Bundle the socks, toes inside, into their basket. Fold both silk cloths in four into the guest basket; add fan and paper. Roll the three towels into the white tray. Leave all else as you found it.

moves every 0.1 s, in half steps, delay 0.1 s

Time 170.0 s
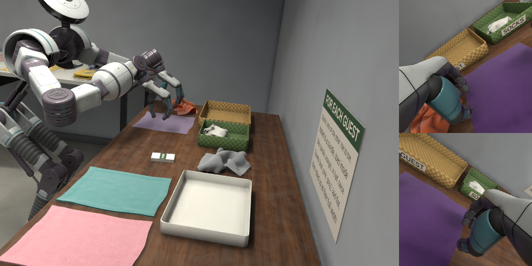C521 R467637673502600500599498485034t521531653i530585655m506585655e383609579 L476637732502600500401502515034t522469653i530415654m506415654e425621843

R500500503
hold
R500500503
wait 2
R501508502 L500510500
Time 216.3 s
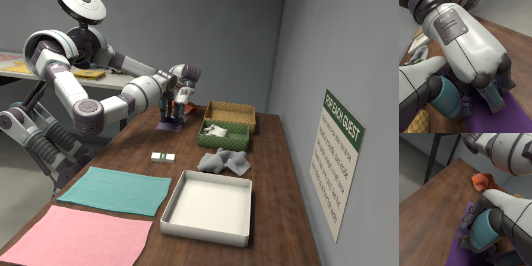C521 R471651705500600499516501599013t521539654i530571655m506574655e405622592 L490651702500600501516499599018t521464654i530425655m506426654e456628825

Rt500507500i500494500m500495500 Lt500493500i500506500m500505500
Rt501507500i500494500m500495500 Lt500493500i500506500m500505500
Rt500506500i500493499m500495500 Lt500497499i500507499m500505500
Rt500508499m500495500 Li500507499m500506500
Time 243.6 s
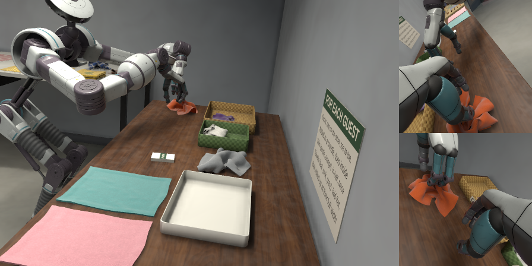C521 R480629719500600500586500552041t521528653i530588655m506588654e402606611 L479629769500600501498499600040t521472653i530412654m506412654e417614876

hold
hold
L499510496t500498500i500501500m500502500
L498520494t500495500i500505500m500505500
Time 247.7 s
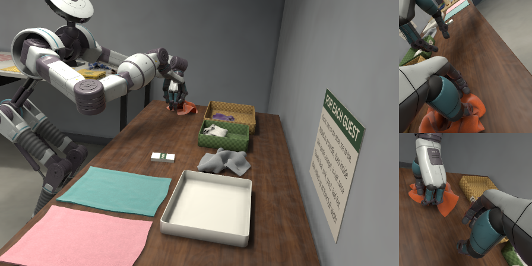C521 R480629719500600499585501552041t521528653i530588655m506588654e402606611 L478651765500600502493498600018t521462653i530423655m506423655e413622876

Lt500495500i500506500m500506500
Li500506500m500506500
Lt500496500i500506500m500506500
Lt500495500i500506500m500506500
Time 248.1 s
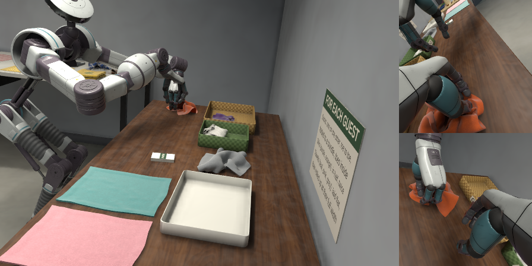C521 R480629719500600499585501552041t521528653i530588655m506588654e402606611 L478651765500600501493499600006t521457653i530430655m506430655e413622876

Lt500495500i500506500m500506500
Lt500495500i500507499m500506499
Lt500495500m500505500
Lt500494500
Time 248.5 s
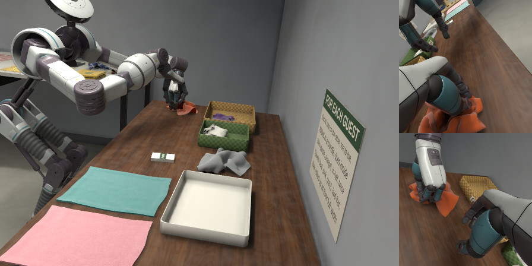C521 R480629719500600499585501552041t521528653i530588655m506588654e402606611 L478651765500600501493499600000t522453654i530435656m506437655e413622876

Lt500493498i500507498m500503499
Lt501486495i499511496m500505497
Lt502481493i499514495m500507496
hold
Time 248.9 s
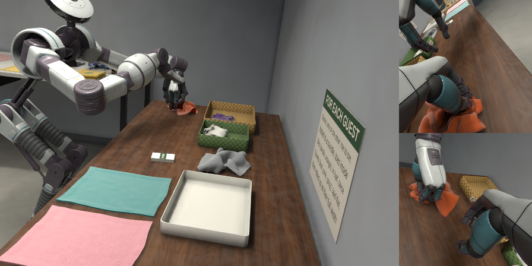C521 R480629719500600499585501552041t521528653i530588655m506588654e402606611 L478651765500600501493499600000t521453654i530437655m506439655e413622876

hold
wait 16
L500502500
L500498500
L498494501
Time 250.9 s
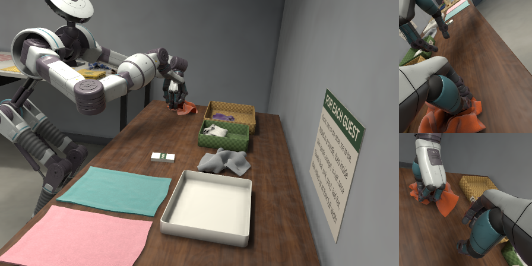C521 R480629719500600499585501552041t521528653i530588655m506588654e402606611 L478651765500600501493499600000t521452654i530438655m505439654e413622876

L498492501t502482494
L498490501
L497490500
L493486500500506500500
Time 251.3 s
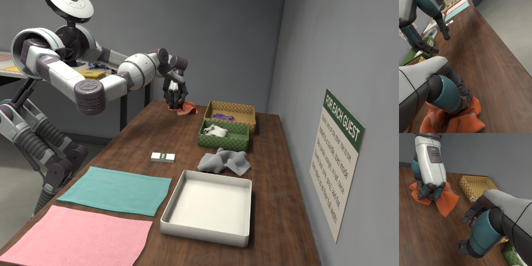C521 R481629719500600499585501552041t521528653i530588655m506588654e402606611 L477649765500600501493499600000t520450653i530440654m505440654e413622876

L488484501499512498500
L487482503499516498500
L487484503500516500500
L487482503498516501500
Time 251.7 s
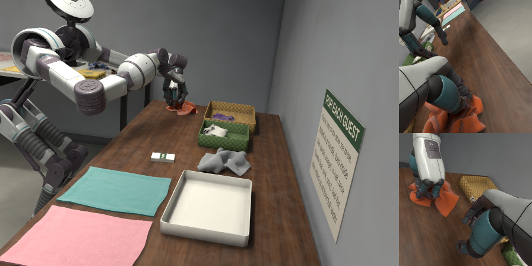C521 R480629719500600499585501552041t521528653i530588655m506588654e402606611 L475646765501600500501499600000t520450653i530440654m505440654e414621876

L487484503498516501500e506490498
L487484503498516501500
L487484503500516500500
L482486506500516500500
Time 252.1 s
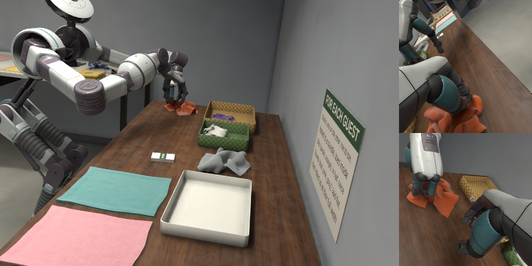C521 R481629719500600499585501552041t521528653i530588655m506588654e402606611 L473643766500600500511500599000t520450653i530440654m505440654e414619876

L479488509501516502500
L476490511501516502500
L477490510500516500500
L479492511500516500500
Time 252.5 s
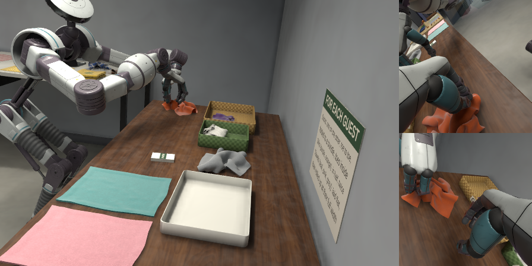C521 R481629719500600499585501552041t521528653i530588655m506588654e402606611 L468640768501600500524500597000t520450653i530440654m505440654e414619877

L479492511501516502500
L486496508501510502500
L494498502
hold
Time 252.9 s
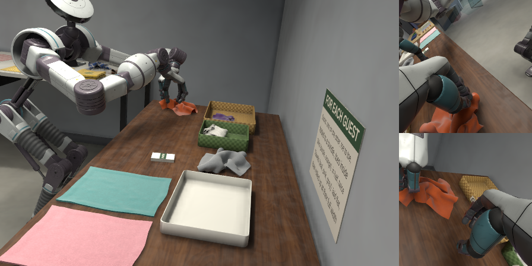C521 R480629719500600499585501552041t521528653i530588655m506588654e402606611 L464639769500600500532500595000t520450653i530440654m505440654e414618878

hold
hold
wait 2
R504504512500494500500t500501500i500499500m500499500
R511510524500486500500t500503500i500498500
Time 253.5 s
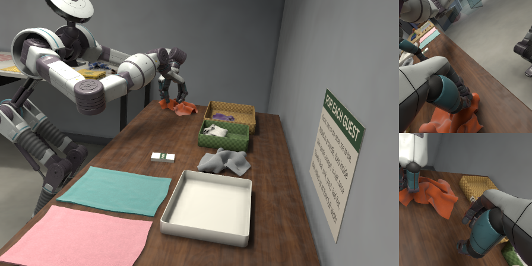C521 R481629720500600499585501553040t521528653i530588655m506588654e402606611 L464639769500600500532500595000t520450653i530440654m505440654e414618877

R514514532500482500500t501507499i500495499m500498500
R514512532500482500500t500501500i500499500m500499500e519502521
R513512530500482500500t500499500i500501500e517500519
R512512531500482500500m500501500
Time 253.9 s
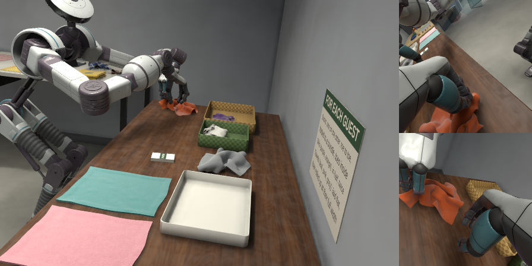C521 R483631726500600499578501562034t522531653i530585654m506587654e405607615 L464639769500600500532500595000t520450653i530440654m505440654e414618877

R512514531500482500500
R512512531500482500500
R513512530502482499500
R513512530503482500500
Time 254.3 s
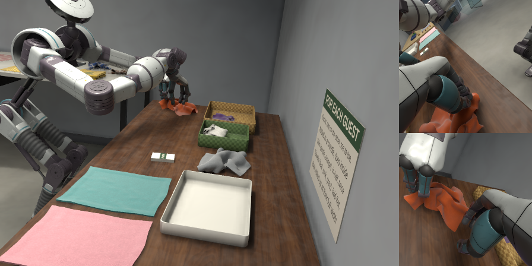C521 R486634732500600499570501572038t521529653i530587655m506588654e409608620 L464639769500600500532500595000t520450653i530440654m505440654e414618877

R513512530501482502500
R513512530500484500500
R511514527499488498500
R509518521500490500500
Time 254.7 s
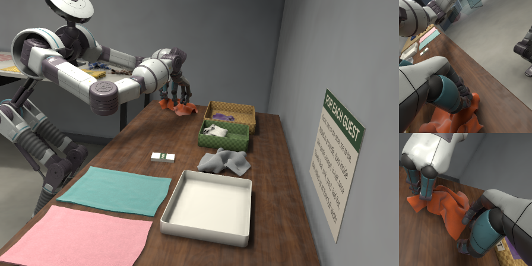C521 R489636738499600499560501580038t521529653i530587655m506588654e412610625 L464639769500600500532500595000t520450653i530440654m505440654e414618877

R506518518500492500500
R507520515500492500500
R507518515502494499500
R505518516502494499500
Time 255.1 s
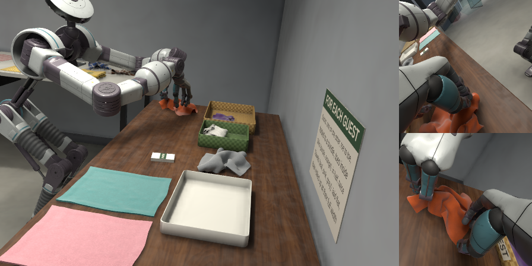C521 R490640742499600499556501583038t521529653i530587655m506588654e414612629 L464639769500600500532500595000t520450653i530440654m505440654e414618877

R506518518500492500500
R508518517500492500500e508500514
R506518511
R502514503
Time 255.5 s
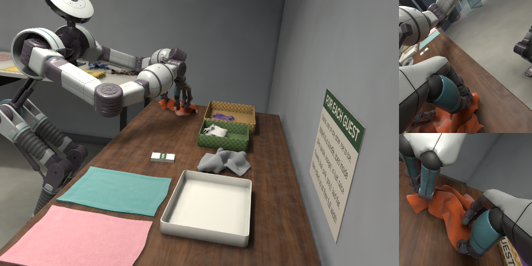C521 R491644745500600499551501586038t521529653i530587655m506588654e416613632 L464639769500600500532500595000t520450653i530440654m505440654e414618877

R499514498
R499512498
R500514500
R500512500
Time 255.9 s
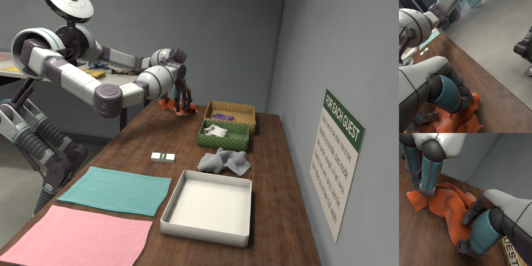C521 R491647745500600500551500586038t521529653i530587655m506588654e415615632 L464639769500600500532500595000t520450653i530440654m505440654e414618877

R500510500
R500504500
hold
hold
R500506500
